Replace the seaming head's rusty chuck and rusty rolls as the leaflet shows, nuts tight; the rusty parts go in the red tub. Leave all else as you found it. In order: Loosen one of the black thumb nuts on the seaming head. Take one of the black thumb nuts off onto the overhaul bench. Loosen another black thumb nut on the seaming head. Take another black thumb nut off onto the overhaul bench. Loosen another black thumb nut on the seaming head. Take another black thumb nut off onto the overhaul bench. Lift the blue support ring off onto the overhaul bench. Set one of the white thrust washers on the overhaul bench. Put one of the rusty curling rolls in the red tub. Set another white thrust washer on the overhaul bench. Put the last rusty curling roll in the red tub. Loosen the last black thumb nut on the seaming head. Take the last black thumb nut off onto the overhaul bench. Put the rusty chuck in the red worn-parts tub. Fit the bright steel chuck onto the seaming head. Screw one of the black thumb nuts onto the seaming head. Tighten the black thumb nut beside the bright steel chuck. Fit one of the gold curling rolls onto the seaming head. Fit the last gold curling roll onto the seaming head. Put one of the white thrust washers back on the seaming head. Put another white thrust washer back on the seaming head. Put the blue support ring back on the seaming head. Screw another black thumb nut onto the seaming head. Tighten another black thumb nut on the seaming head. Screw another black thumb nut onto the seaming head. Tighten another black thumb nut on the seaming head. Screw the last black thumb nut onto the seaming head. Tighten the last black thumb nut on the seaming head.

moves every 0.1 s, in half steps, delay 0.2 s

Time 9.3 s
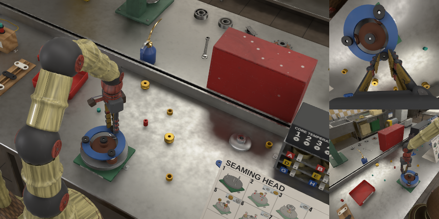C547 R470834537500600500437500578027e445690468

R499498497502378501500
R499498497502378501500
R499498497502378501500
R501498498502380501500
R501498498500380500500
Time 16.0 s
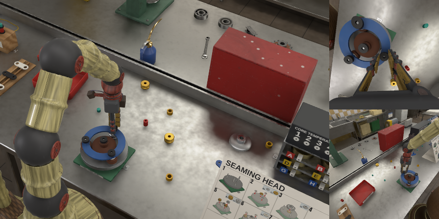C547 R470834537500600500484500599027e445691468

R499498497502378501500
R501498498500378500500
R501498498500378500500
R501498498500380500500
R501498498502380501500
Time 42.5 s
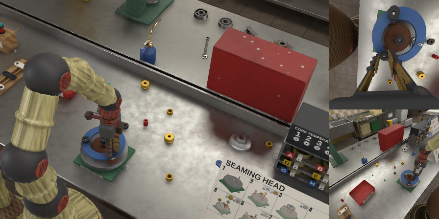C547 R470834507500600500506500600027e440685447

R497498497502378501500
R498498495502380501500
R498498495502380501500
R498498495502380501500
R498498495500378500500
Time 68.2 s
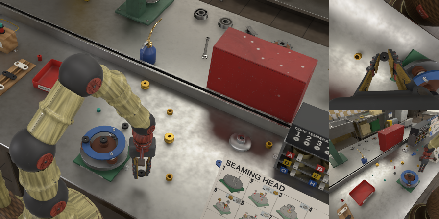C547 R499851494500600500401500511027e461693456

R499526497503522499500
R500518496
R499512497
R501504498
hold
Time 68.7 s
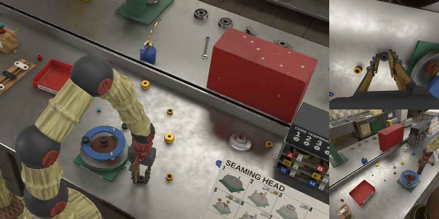C547 R498859494500600500405500531027e465697460

R501502498
hold
R501502498500500500519
hold
hold
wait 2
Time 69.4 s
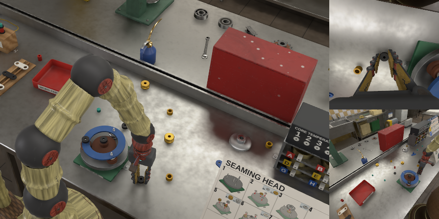C547 R499859494500600500405500531029e465697461

hold
R499496497
R499478497
R499454497500508500500
R501424498500534500500
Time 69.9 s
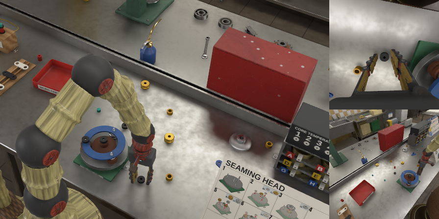C547 R498859494500600500405500531046e465697460

R499406497500564500500
R501390498500586500500
R497388501499596502500
R481400510499600502500
R460422521499602502500
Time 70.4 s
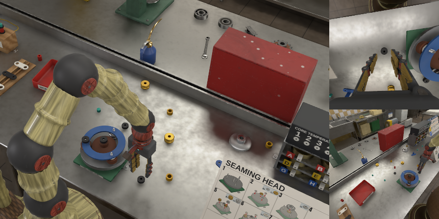C547 R498841494501600501423500563046e454688450

R430454535499602502500
R409480546499602502500
R397494550499600502500
R396496551501598503500
R396498551501598503500
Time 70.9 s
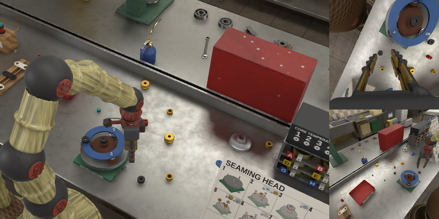C547 R486825500501600500499500600046e442682441

R396498551501598503500
R395498553501598503500
R396500551503598503500
R404506546503594503500
R418514539503586503500
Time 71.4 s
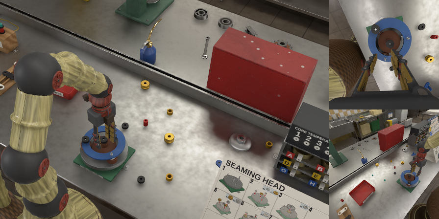C547 R458825514502600499579499561046e435682445

R448524523501566503500
R475532509501542503500
R494534500501520503500
R499530497503508503500
R500518496
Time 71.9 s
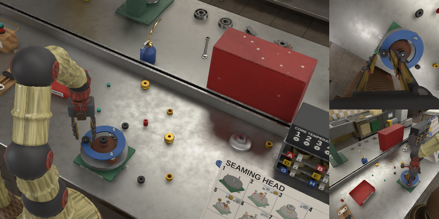C547 R443830521501600499599499510046e433684451

hold
hold
hold
hold
hold
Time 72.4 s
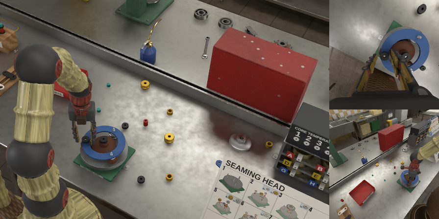C547 R443834521500600500600500507046e434685454

hold
hold
R501496498500500500474
hold
hold
R500498496
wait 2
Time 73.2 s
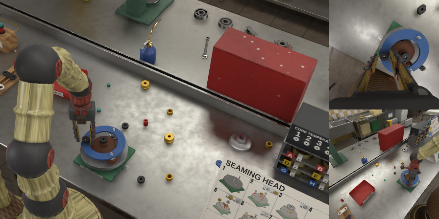C547 R443834522500600500600500507032e434685454

hold
hold
R500496496500500500491
hold
hold
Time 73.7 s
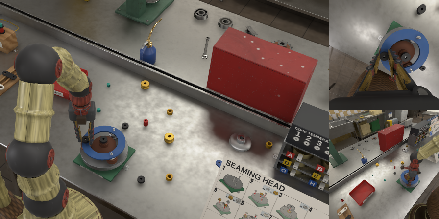C547 R443834521500600500600500507028e434685454

R501496498
R503496499500474500500
R503496499500430500500
R501496498500394500500
R501496498500380500500
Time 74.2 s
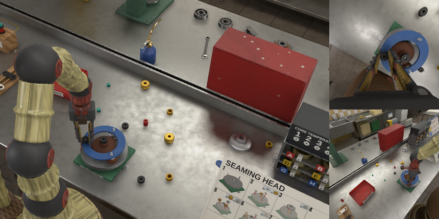C547 R443834522500600500597500526027e434685455

R501496498502378501500
R501496498502380501500
R501498498502380501500
R501498498503378499500
R501498498503378499500
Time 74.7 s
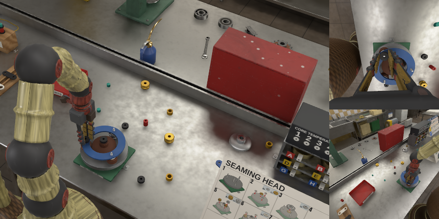C547 R444834521500600500527500596027e434685455

R501498498502378501500
R501498498502380501500
R501498498502380501500
R501498498502378501500
R501498498502378501500
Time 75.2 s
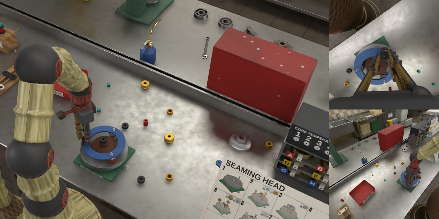C547 R444834522500600500438500578027e434685455

R501498498502378501500
R501498498502380501500
R501498498502380501500
R501498498500380500500
R501498498500378500500
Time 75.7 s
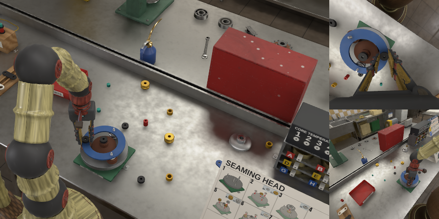C547 R444834522500600500401500485027e434685455

R501498498500378500500
R501498496500378500500
R501498496500380500500
R501498496500380500500
R501498496500378500500
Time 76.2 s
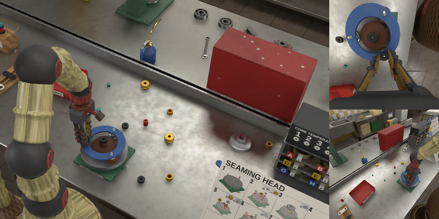C547 R444834522500600500464500407027e434686455

R501498496502378501500
R501498496502378501500
R501498496502380501500
R501498496503380499500
R501498496503404499500
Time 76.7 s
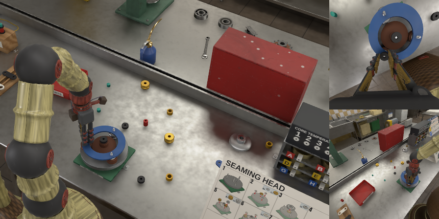C547 R444834522500600500570500429027e434686454

R501498496500448500500
R501498496500484500500
hold
hold
R501498496500500500510
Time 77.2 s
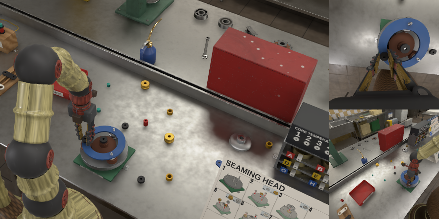C547 R443834522500600500594500466027e434686454

hold
hold
hold
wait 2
R499498497500508500500
R499498497500548500500
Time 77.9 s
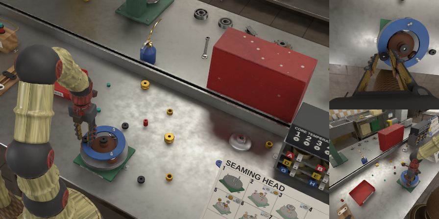C547 R444834522500600500594500466037e434686454

R501498496500590500500
R501496496500616500500
R501496496500620500500
R499496497500622500500
R499498497500622500500
